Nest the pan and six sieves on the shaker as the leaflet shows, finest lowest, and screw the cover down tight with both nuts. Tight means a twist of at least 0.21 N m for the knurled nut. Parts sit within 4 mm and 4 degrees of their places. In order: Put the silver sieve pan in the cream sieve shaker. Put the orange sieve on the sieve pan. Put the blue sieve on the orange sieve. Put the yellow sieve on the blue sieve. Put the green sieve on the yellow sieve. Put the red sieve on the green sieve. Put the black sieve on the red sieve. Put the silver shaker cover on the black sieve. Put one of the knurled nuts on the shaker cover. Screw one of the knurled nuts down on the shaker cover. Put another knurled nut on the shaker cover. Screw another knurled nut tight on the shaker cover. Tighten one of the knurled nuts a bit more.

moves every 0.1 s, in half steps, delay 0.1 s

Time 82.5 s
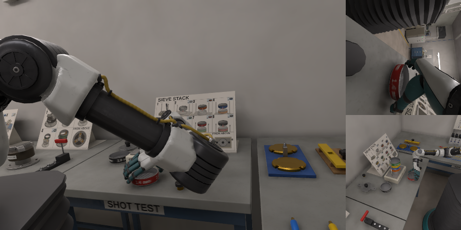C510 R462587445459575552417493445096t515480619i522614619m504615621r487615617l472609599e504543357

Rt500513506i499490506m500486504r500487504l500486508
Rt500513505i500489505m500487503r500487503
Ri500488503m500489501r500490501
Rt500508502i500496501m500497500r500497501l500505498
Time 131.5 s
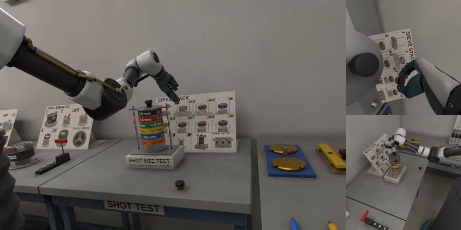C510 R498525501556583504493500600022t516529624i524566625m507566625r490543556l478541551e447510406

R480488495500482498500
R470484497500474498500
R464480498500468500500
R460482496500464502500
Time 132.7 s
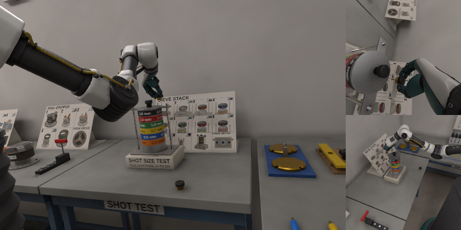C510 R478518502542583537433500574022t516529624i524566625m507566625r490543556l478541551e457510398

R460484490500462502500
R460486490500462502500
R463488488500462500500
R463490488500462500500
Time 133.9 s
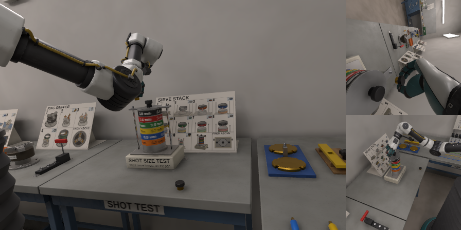C510 R455515497501582557400500501022t516529624i524566625m506566625r490543556l478541551e459503402

R482508491498468500500
R486510491500474500500
R492508494500482500500
R496502494500490500500
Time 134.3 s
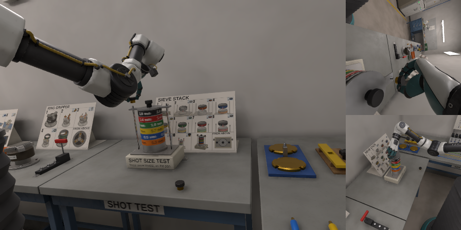C510 R451518495488583555403500478022t516529624i524566625m506566625r490543556l478541551e456501406

R496498496
hold
hold
R498500498494502500500
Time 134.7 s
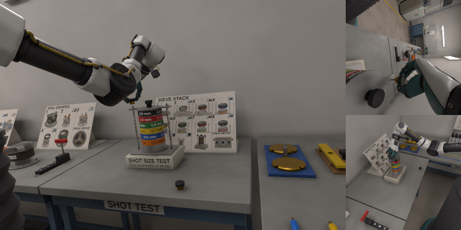C510 R450519495485583554404500473022t516529624i524566625m506566625r490543556l478541551e455501407

R498506498492500500500
R498508498494500498500
R498508498
R498510496
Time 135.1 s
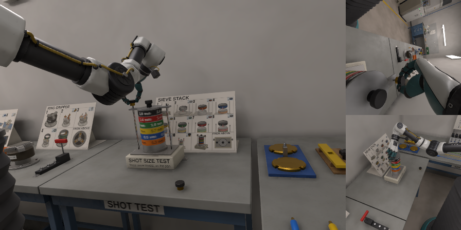C510 R450521495486585551404500474022t516529624i524566625m506566625r490543556l478541551e454500409

R498512496
hold
hold
hold
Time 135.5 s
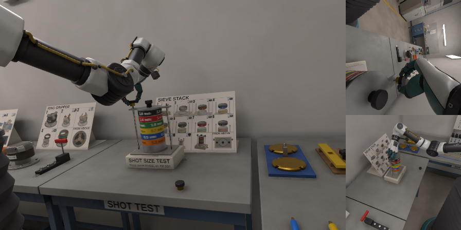C510 R450521495486585551404500474022t514529624i524566625m506566625r490543556l478541551e453501409

R498504498
R498500496
R498500494
R500500492i497483494
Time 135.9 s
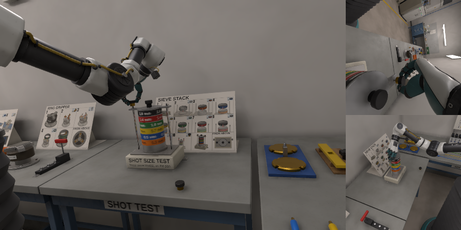C510 R450521495486585551404500474022t514529624i524566625m506566625r490543556l478541551e453501409

R498500492
R494500494
R492496498
R492494502
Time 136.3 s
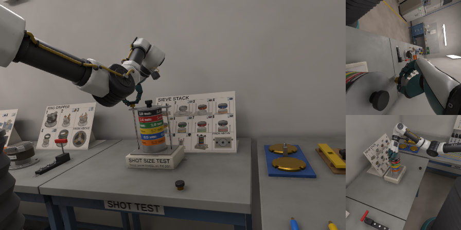C510 R450522494486585551404500474022t515528624i523566625m506566625r490543556l478541551e454501408

R494494502
R496494504
hold
R498496504
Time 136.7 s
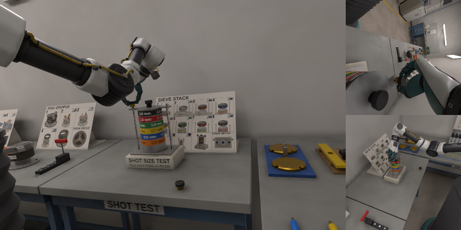C510 R450522495486585550404500474022t516528624i523566625m506565625r490543556l478541551e453501409

R502496502
R502496500
R502496498
R504496496
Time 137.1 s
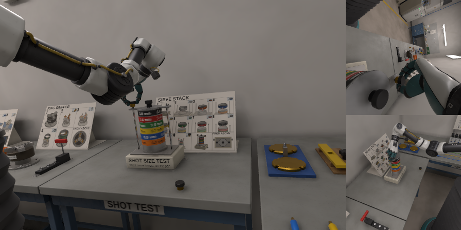C510 R450522495486585550404500473022t517528624i524566625m506565625r490543556l478541551e453500409

R502496494
R500496494
R498496492t501529489
R496496494500500500500
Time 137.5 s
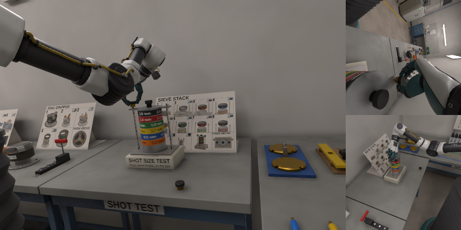C510 R451522494486585551404500474022t517528624i523566625m506565625r490543556l478541551e453501409

R496496498
R496498502
R496502500
R496504500
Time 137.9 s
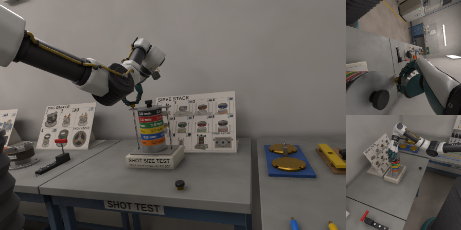C510 R450522494486585550404499473022t516529624i523566625m506565625r490543556l478541551e453501409

hold
R498500500
hold
hold
R496500496500528500500
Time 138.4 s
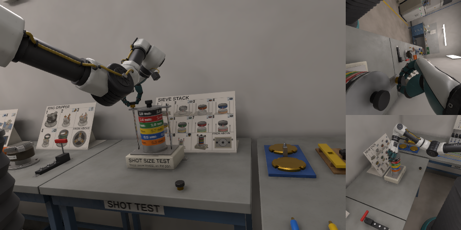C510 R450523494486585551404500474022t516529624i523566625m506566625r490543556l478541551e453501409

R494500494500558500500
R490500494500580500500
R486500497500594500500
R486500499502598500500
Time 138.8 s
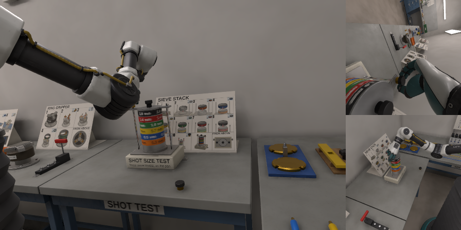C510 R450523494509585551401500517022t514529624i523566625m506566625r490543556l478541551e458509398

R486498501502590500500
R488498503500586500500
R490498506500584500500
R492498506500584498500
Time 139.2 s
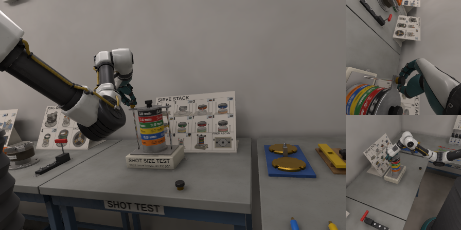C510 R449523494537585536431499572022t514528624i523566625m506566625r490543556l478541551e447521394

R494498506500584498500
R494498508500588498500
R496498508500592498500
R498498510500594498500
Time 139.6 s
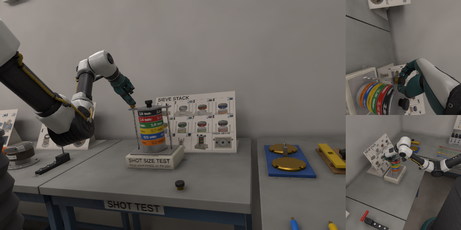C510 R449523495551586508485499599022t514528624i523566625m506566625r490543556l478541551e423526403

R498498510498596498500
R500498508498594498500
R502498508500588498500
R502496506500580498500
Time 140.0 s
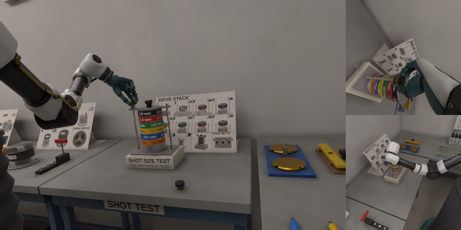C510 R449523496545585474550500587022t514528624i523565625m506565625r490543556l478541551e408516415

R502496502498562496500t503519494i498491497m500492497
R502496500496530494500t501503500i500499500m500499500
R500496496496496494500t500499500i500502500m500502500
R496496494498464498500t500497500i500504500m500504500
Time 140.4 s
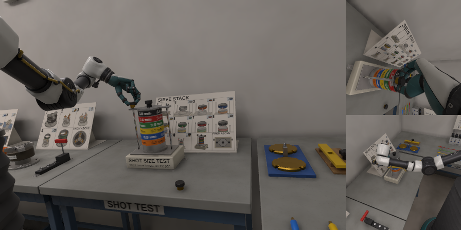C510 R449523496536584459576500565025t513526625i523565625m506566625r490543556l478541551e406503424

R494498490498438500500t500493499i500509500m500508500r500499501l500499501
R495498488500422500500t501492499m500507500r500499502l501498503
R497496488500414500500t501495500i500504500r500498506l501498505
R496496490500410500500t501499500r500499504
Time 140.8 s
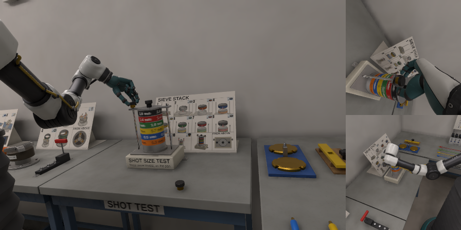C510 R449523495551583478539500592040t514519624i523574625m506574625r490542558l479540553e407516415

R497496488500408500500r500497504
R499496488500408500500r500498503l500500502
R500496490500412500500r500499503
R502496490500416502500l500500502
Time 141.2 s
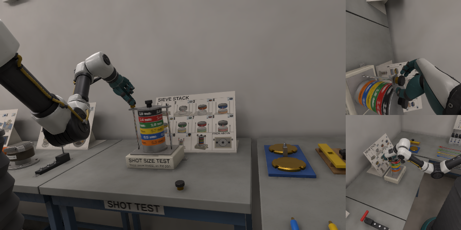C510 R449523495554583514474500597040t515519624i523574625m506574625r490539563l479539557e420526403

R502496490500418502500l500500502
R502496490500420502500r500501501
R504496492500420502500r500501501
R506496494500420504500r500501501
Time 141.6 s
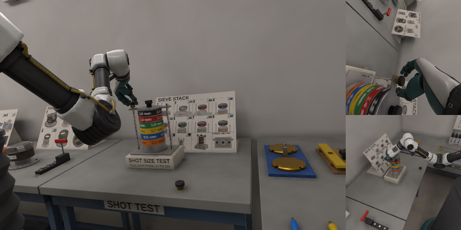C510 R449523494538582542425501566040t515519624i523574625m506574625r490540565l478539559e444524394

R508498494498414504500
R510498496498410502500
R510494498500412502500t500510500i500491500m500490500
R508494500500422502500t500511500i500490500m500488500
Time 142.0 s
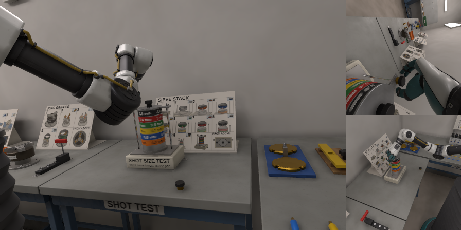C510 R450523494506583556400501509040t515519624i523574625m506574625r490540566l478539559e459512394

R504494500498440502500t500511500i500490500m500490500
R500494498498466502500t500499500i500502500m500501500
R498496496500498500500t500508498i499496499m500496498r500500499
R496498496500536500500t501521493i499490497m500491495r500500497l501500498
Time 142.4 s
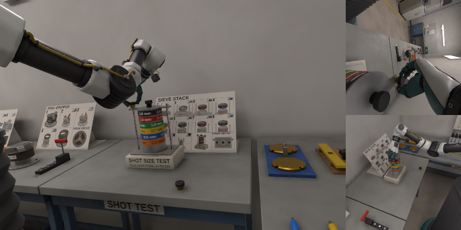C510 R450523495485583554403499474027t515525624i524568625m506566626r490540566l478539559e455502406

R494498496498566498500t503530489i498485495m499485493
R490498496498584498500t503528490m499486494r500500497l501501497
R488496497500594500500i498485495m499485494r500500497
R486496499502592500500t504528490r500500497l501500498
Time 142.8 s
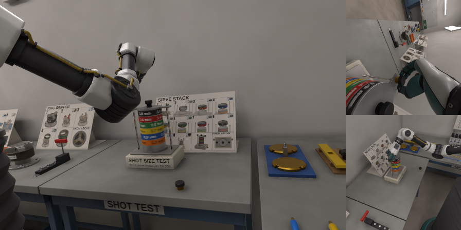C510 R450523494513584554402501522022t514528624i523567625m505565625r490540562l479540556e458510396

R488496501502584500500t505528489r500500497l500500498
R490494504502584500500
R492496506502582500500t505529489i498486496r500501497l500500498
R494496506500582498500
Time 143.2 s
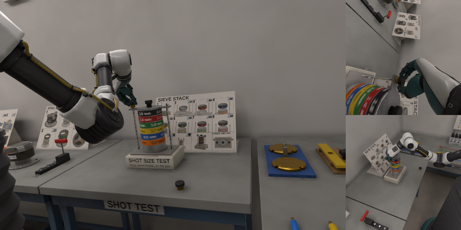C510 R449523495541583537433499574022t514528624i523566625m505564625r490540559l479540554e446523393

R494496506500582498500t505529489l500501498
R496496508500586498500r499501498
R496496508500592498500
R498496508498594498500
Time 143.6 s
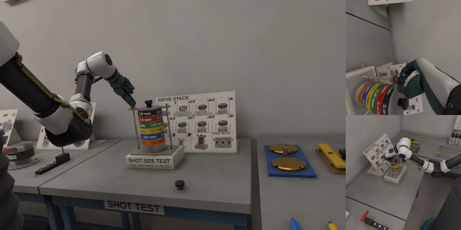C510 R449523495554584508486500599022t514528624i523566625m505564625r490542557l478541552e422526402

R500496508498594498500m500486495r500502499l500501499
R500496508500592496500
R502496508500588496500
R502496506500578498500
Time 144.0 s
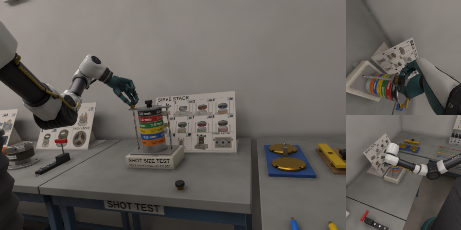C510 R449523495548583472550500586022t514527624i523566625m505564625r490543555l478542551e408516415

R502496502500560498500
R500494500500534498500
hold
hold
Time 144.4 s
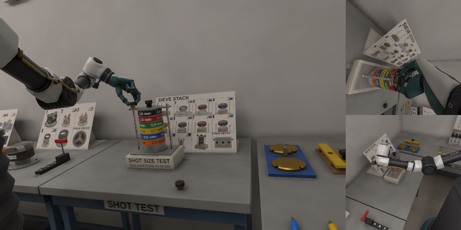C510 R449523496535583457577500563022t514527624i523566625m505564625r490543555l478542551e406502424

R498496498500496500500t504526491i499488497m500489495
R496496498500490500500t502511497i500495499m500495498
R496496496500468500500t500499500i500501500m500501500
R494496494500446500500t499497500i499502500m500503500
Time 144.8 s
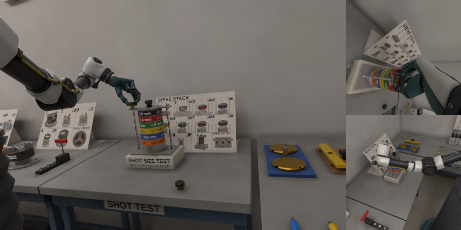C510 R449523496538583459574500567024t514527624i524566625m505564625r490543555l478542551e406503423

R492496492500426500500t499496500i499504500m500505500
R494496490500416500500t500492500i500509500m500510500r500498504l500499503
R497496488500412500500t501494500i501506500m501508500
R497496486502408500500t501497500i501503500m501504500r500498507l501498506
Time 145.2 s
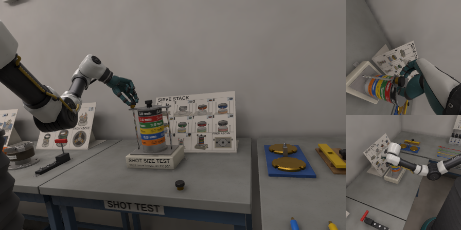C510 R449523496553583484528500596038t514520624i523573625m505573625r490542558l478541553e408518413

R499496488502408500500t501500500r500500504l500499503
R501496488500410500500r500500504l500500503
R502496490500414500500l500500502
R502496490500418502500r500500502
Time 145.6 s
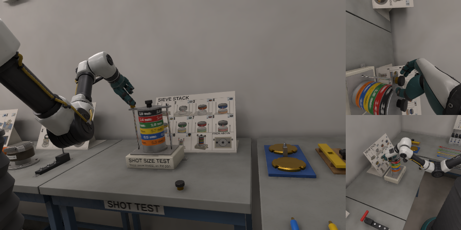C510 R449523495553582520464500593041t515519624i524574625m506574625r490541563l478540557e423527401

R502496490498420502500r500500502
R504496492498420502500l501500501
R506496492500418504500r500499501
R508498492498416504500
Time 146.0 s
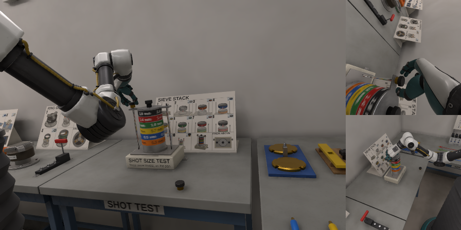C510 R449523494533582546419501558040t515519624i524574625m506574625r490541565l479540559e447522393

R510498494498412502500l500499501
R510496498498410502500t500507500i500493500m500493500
R510494500500418502500t500512500i500488500m500488500
R506494500500432504500t500511500i500489500m500489500
